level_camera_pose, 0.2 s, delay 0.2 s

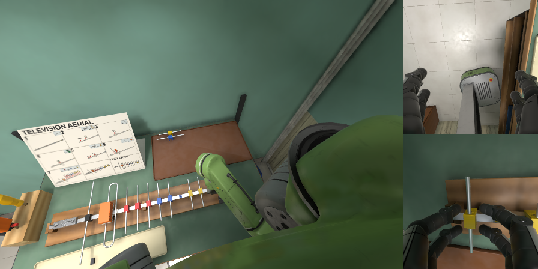R 80 707 212, 21 98 4, -96 21 -20, 26, tips 18 -21 147, 18 21 146, -18 20 146, -18 -21 147. L -485 632 -310, 0 100 0, -15 0 99, 126, tips 18 74 147, 18 -74 147, -18 -74 147, -18 74 147. Base. Head -25 55. Camera 766, 0 82 57, 100 0 0
R520677303521598504404521480026t500500500i500500500m500500500r500500500 L379658172500600500485500599126t500500500i500500500m500500500r500500500 B500500500 E500500

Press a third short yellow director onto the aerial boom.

R520674303521598504404521480024t500501500r500502500
